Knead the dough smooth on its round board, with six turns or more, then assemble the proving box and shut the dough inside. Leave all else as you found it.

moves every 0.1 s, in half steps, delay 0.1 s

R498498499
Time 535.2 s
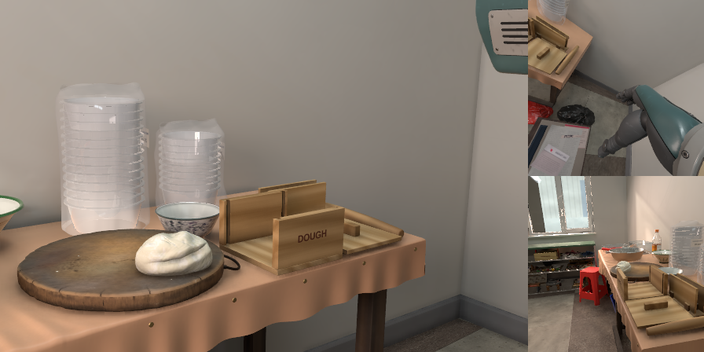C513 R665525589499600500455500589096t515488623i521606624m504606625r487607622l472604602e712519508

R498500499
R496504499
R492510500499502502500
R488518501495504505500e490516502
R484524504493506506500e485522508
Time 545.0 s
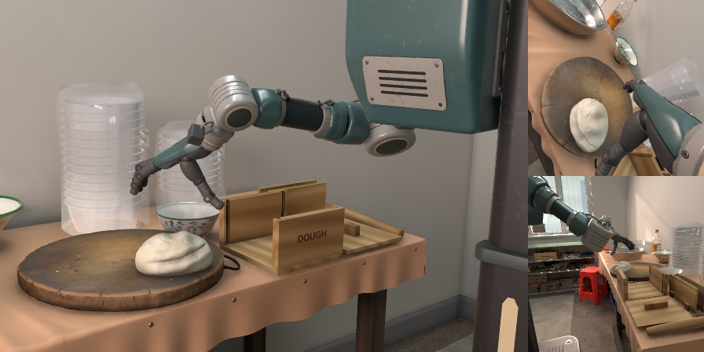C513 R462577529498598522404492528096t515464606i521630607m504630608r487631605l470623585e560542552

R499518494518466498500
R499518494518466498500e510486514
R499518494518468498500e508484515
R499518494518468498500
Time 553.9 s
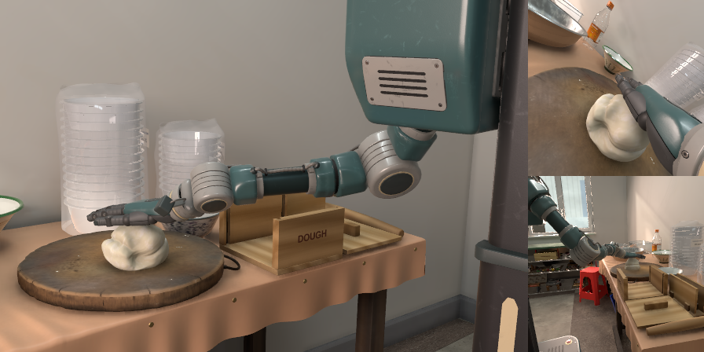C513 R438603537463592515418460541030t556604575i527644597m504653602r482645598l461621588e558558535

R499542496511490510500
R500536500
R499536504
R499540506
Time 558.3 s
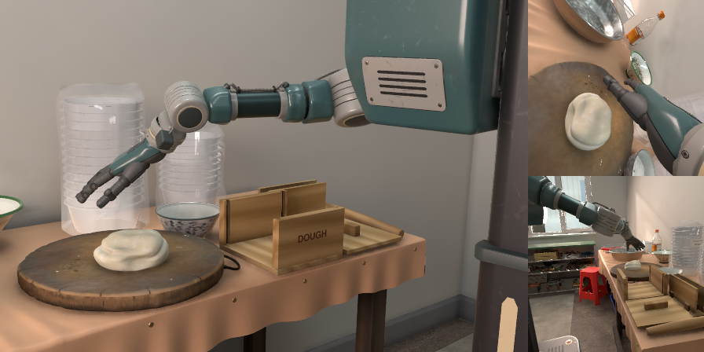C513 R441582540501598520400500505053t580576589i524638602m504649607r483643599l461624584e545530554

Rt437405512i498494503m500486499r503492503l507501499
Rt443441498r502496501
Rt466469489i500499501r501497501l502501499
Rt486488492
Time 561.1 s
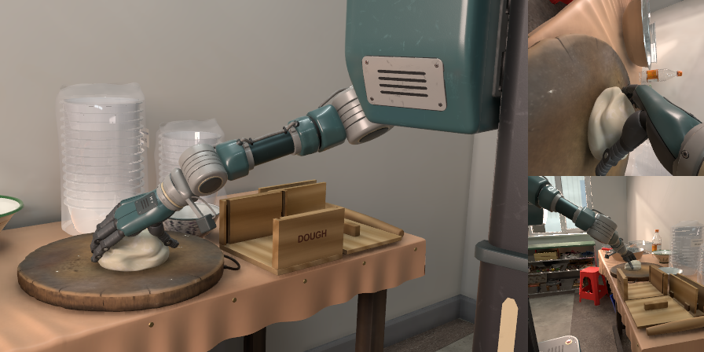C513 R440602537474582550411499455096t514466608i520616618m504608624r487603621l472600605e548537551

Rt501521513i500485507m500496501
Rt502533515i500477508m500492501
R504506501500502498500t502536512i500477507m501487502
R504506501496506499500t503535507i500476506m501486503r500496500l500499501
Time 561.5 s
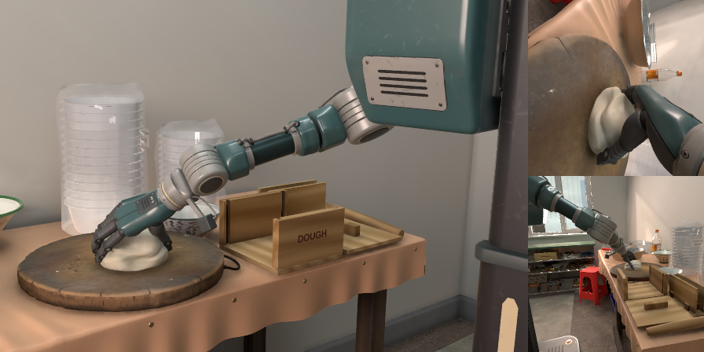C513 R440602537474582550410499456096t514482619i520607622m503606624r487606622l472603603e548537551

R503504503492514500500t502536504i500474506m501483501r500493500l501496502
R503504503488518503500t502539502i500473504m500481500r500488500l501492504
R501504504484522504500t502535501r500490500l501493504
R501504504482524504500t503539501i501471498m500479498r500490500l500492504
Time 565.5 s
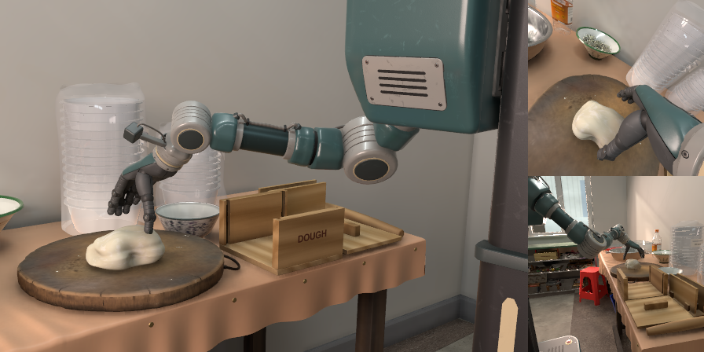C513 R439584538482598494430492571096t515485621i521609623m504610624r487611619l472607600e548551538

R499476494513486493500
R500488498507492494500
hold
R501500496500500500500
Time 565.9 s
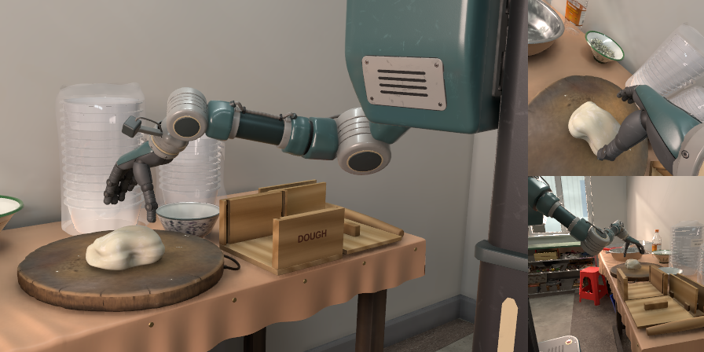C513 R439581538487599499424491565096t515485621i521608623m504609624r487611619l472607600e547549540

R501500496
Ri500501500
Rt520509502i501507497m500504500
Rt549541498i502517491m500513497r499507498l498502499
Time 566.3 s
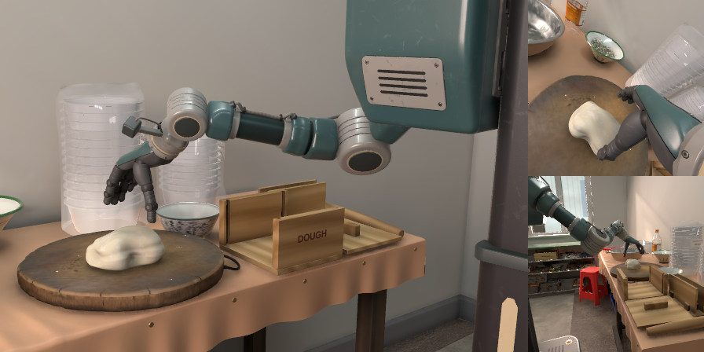C513 R439581538486599499425490565096t519486622i521610622m504610624r487611619l472607600e547549540

Rt560572481i504526483m500526492r498515494l495506495
Rt537593461i504525481m500532486r496528484l492510492
Rt495586455m501529483r496527480l491511490
Ri502507493
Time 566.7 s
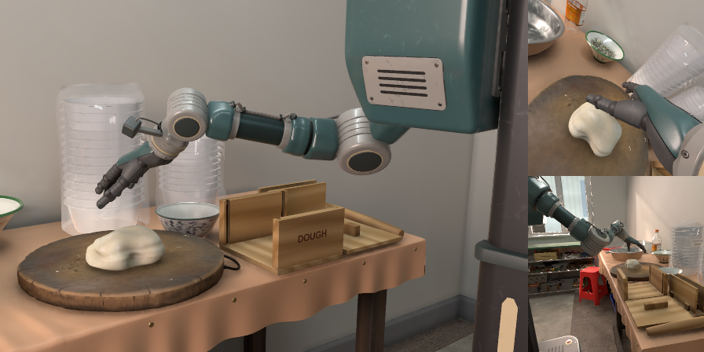C513 R439581538486599499425491565048t579579588i526639603m504645611r484637606l465617592e547549540

Ri501503496m500509491l496504495
Ri501503496l498504495
R499502496502498501500t496502499
R499518494505494505500l499502498
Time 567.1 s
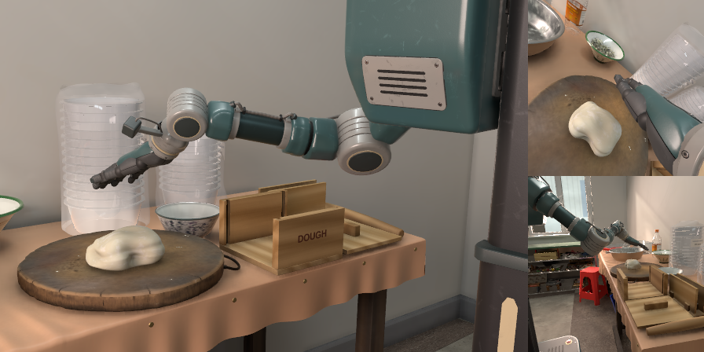C513 R439581538486599499424490564030t557603575i527643598m504653602r483644598l460623586e547549540

R496536493511490510500
R494550491513488513500
R491556490516484517500
R489560490519482518500
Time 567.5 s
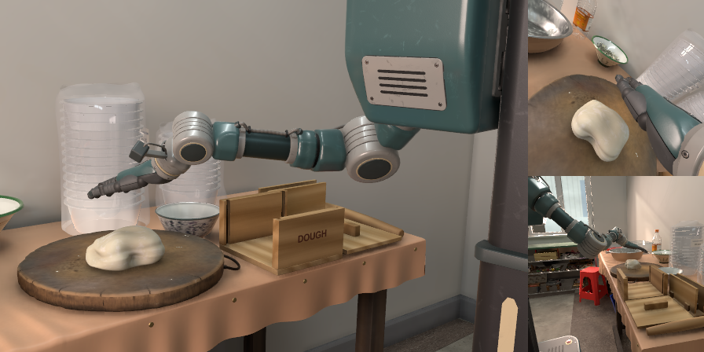C513 R437589537478597505421479557030t556604574i527643597m504654602r483644598l460623585e550552538

R490560492519482518500l500500499
R489560490518482516500
R490558492518482516500l500500499
R490552492516486515500
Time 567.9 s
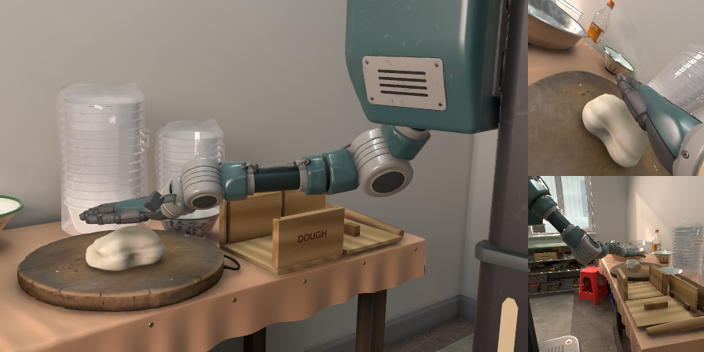C513 R434604536463591515418460540030t556604574i527643597m504654602r483644598l460623585e555558532

R494544493511490512500
R495534497506494507500l500500501
R497530503
R497534503
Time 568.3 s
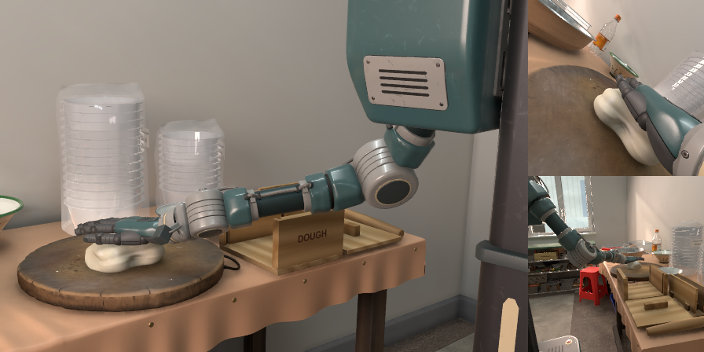C513 R432610535456588517419452533030t556604574i527643597m504654602r483644598l460623585e555561528

R499538502t499500500
R499542502
R499546504
R499548506t500500501r500501500
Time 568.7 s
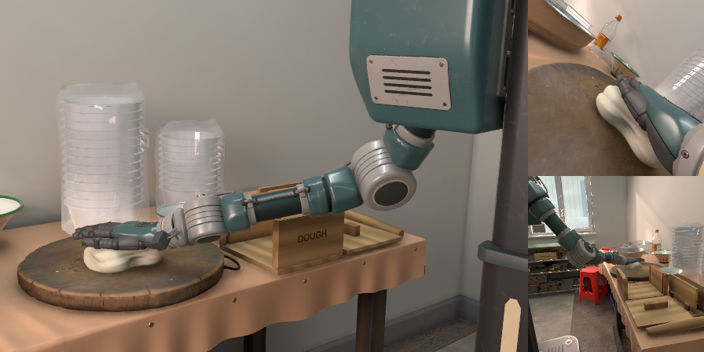C513 R431611535455588517419452533030t555604573i527643597m504654602r482645597l460623585e553561526

R499550506m501500501
R498548509l500499500
R498548509t499499502m501499501r499500500
R498546509r500501499
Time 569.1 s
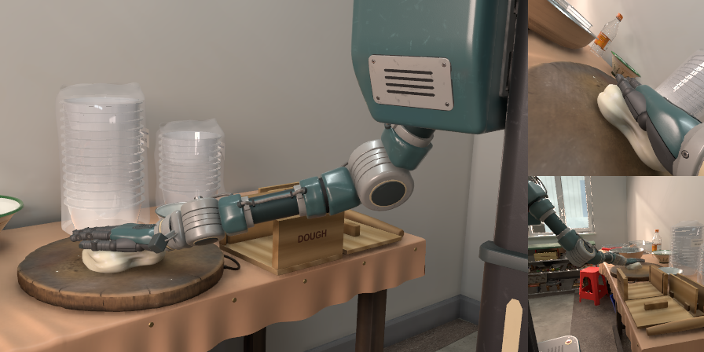C513 R429612535455588517419452533030t556604573i527643597m505654602r482646597l460622586e551561525

R498546511l500500499
R496546511i500500499l501501499
R496544511l501500500
R496544511r500499500l501501500
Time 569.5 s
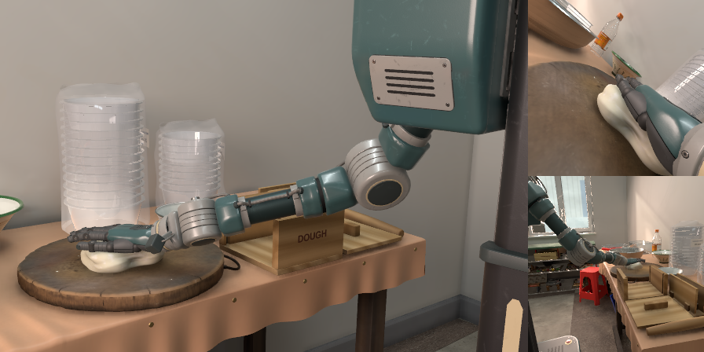C513 R428613536455588517419452533030t556604574i527643597m505653602r482647595l460623585e550561524

R496544511i500501500r500499500l500500501
Rt498500502m499500500r500499500
Rt497500502r500500498
Rt496500502r500500498
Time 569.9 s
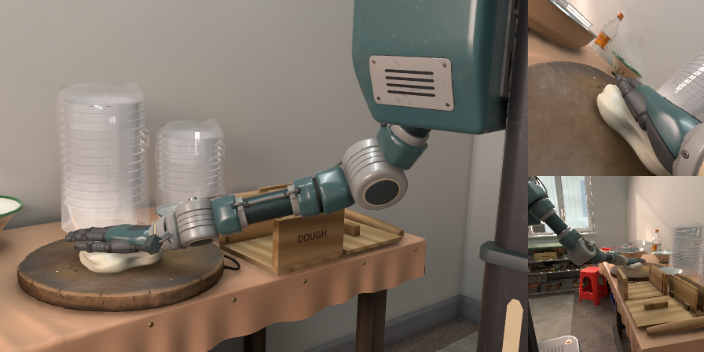C513 R427613536455588518419452533031t557604574i527644596m504653602r482644599l460623585e548561524

Ri499499501r500501497
R497502503500500498500t496500501r500503494
R499496504501500494500r500505492
R498488511500500490500t497501501r500506490
R500452510500496484500i501500500r500506490
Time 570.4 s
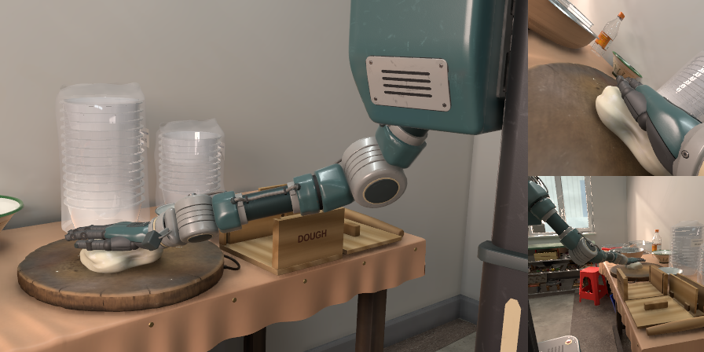C513 R427612536458589517417455532030t553604575i526643597m504653602r482645598l460623585e549559528

R502420508503492479500t499501500r500502496
R508416500504486474500t501500499r500500499e487430575
R516432496503484470500t504500499r500499501
R516442500503484469500
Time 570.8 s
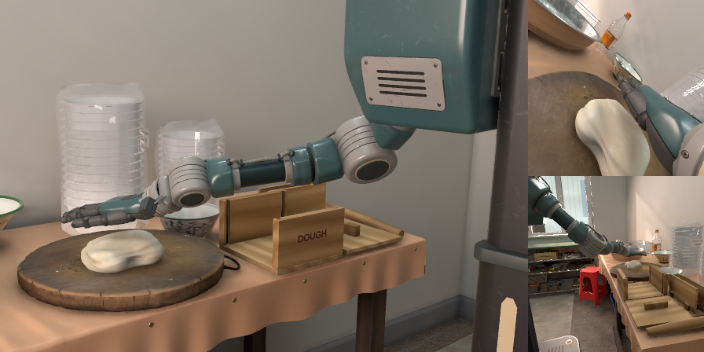C513 R428599538470594517410466526029t552605575i527643597m504653602r483646596l460623585e547550539

R516448498503484469500r500501498
R516448498503482469500r500501498
R516452498503484470500
R514458499505486476500
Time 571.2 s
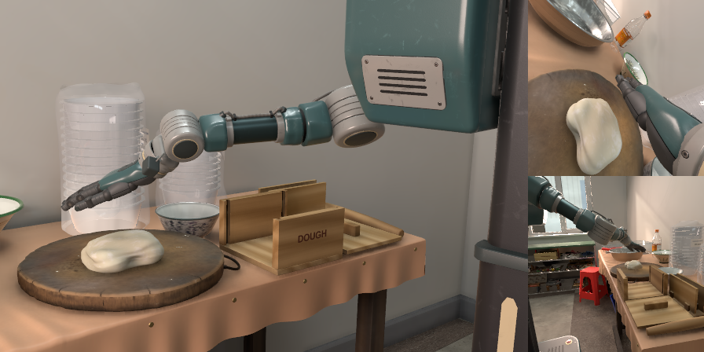C513 R433588538490598518402488513030t555604575i527643597m504653602r483643600l460623585e543537548

R510470498502490481500
R505484497500494490500r499503497
hold
Rr499503496
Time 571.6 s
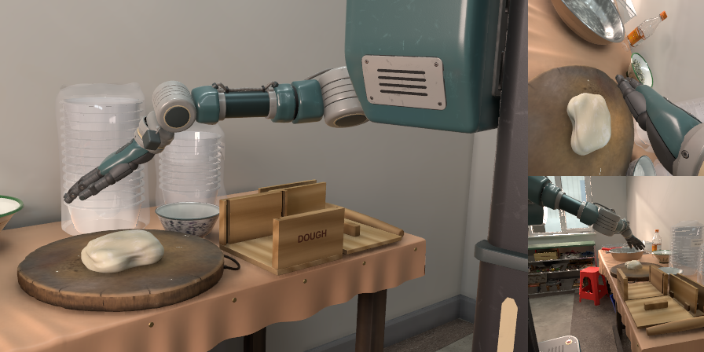C513 R436582538502598520400501505030t555604575i527643597m504653602r483643600l460623585e540530551

Rr500502497
R500500498t501500500
Rt516489504i499498502m501499501r500501499
Rt530460518i497493505m500493504r501498502
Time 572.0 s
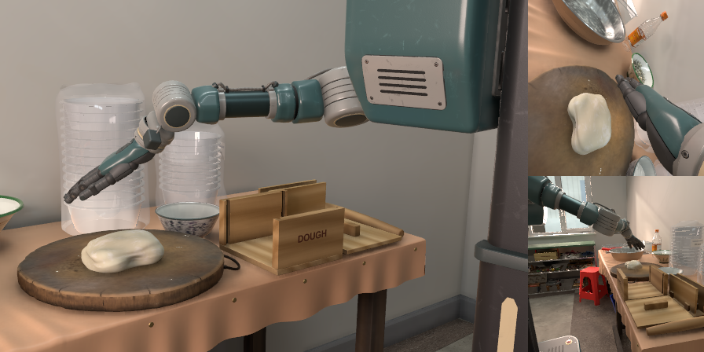C513 R436582539502598520400501505030t555604575i527643597m504653602r482646596l460623585e540530551

Rt521426534i495492507m500487506r503492506l503501499
Rt485401537i495490507m500482504r504490506l506502498
Rt441399520i497492505m500485501r504491504l508502498
Rt437427500l506501499
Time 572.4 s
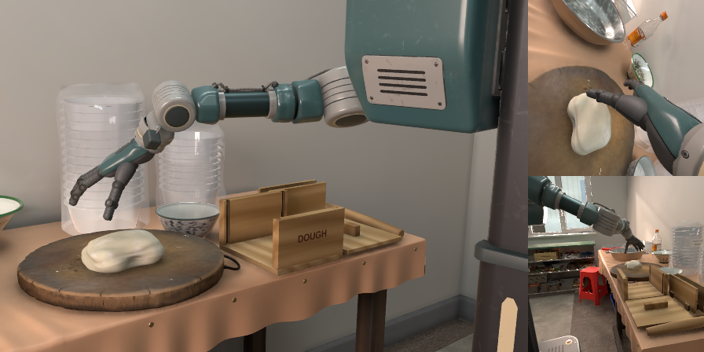C513 R436582538502598520400501505085t580538607i522635604m504640608r485639602l463624585e540530551

Rt456461490r501495502
Rt482484490m500499500l501500500
hold
Rt498498497
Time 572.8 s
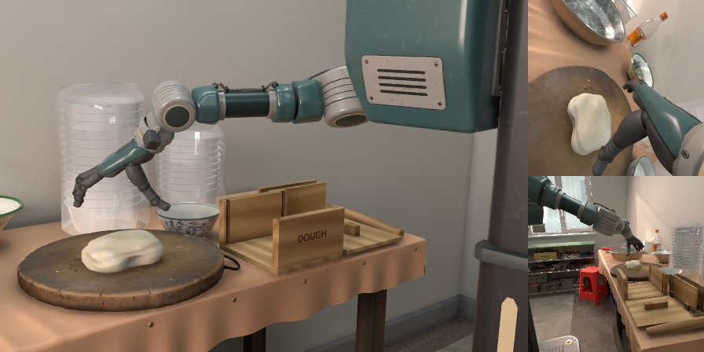C513 R436582538502598520400501505096t517465609i521629607m504631608r487632604l469624584e540530551

R500500498502498500500
R501504498506494501500
R503506495513486503500
R504510493517478504500e506496507
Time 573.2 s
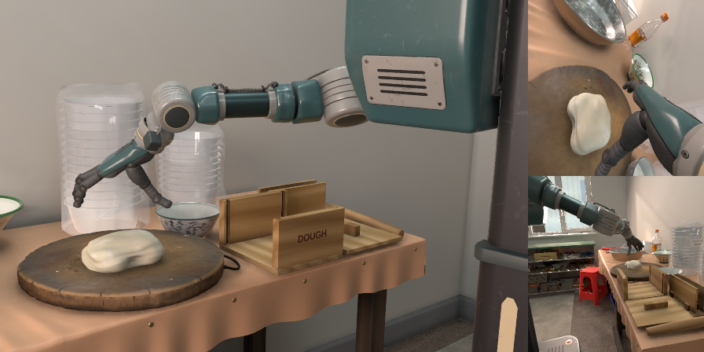C513 R436582539501598522400501503096t515464607i521629607m504631608r487631604l469625583e540530551

R504512491519474504500
R502514491522474505500
R503514493522474505500
R504514493522474505500
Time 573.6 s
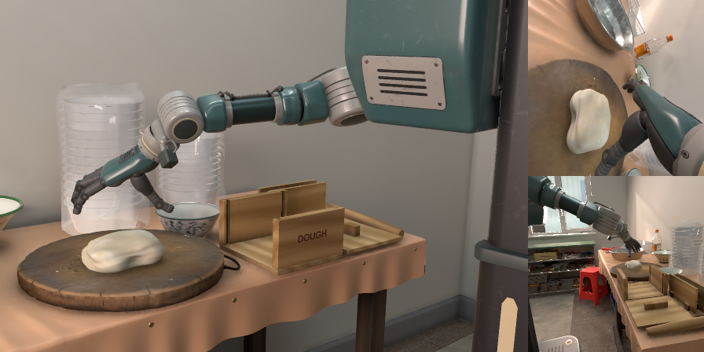C513 R436585538493593535401498485096t515464607i521629607m504631608r487631604l469625583e542530552

R504516493522472505500
R504522491521472503500
R504532493519476504500
R505550495513482503500
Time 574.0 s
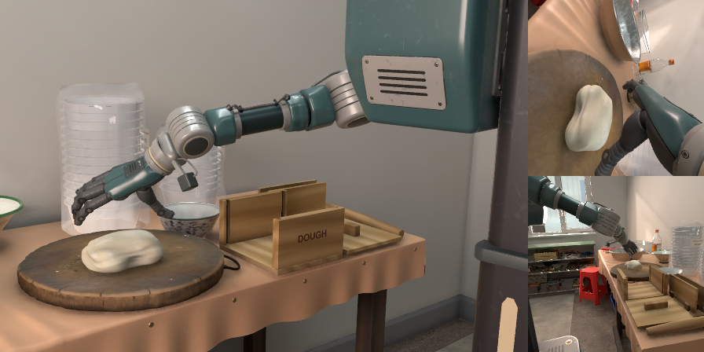C513 R437588537481586547407499464096t515464607i521629607m504631608r487631604l469625583e544530553

R503564497509490502500t500503503i500497503m500497503r500496503l501498503
R501560498504496501500t500509508i500492508m500491508r500490508l503493508
R501546496t500512509i500489509m500488510r500487510l503491510
R501524498t500511508i500487510m500488510r500488509l502490510
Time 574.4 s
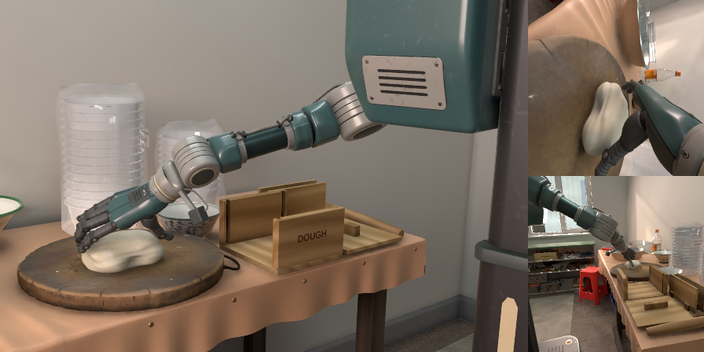C513 R437601537475582551410500456096t514468611i521625612m504625613r487625609l471621588e546537549

R501510498t501510506i500485510m500487509r500488508l501490509
Rt502500501i501485509m500486508r500488507l500489509
Rt502495495i501496501m500484505r500488505l500489507
Ri501499499m500484503r500488503l500490506
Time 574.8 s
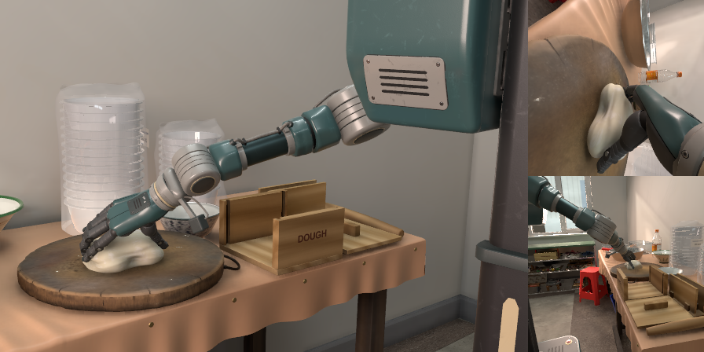C513 R436602536474582551411499455096t513472614i520617619m504615622r487613618l472610599e545537549

Rt502499498i501499499m501495501r500492502
Rt502515509i501485506m501494501r501497501l500500501
Rt502528515i500477509m501490502
Rt503538514i500472508m501486502
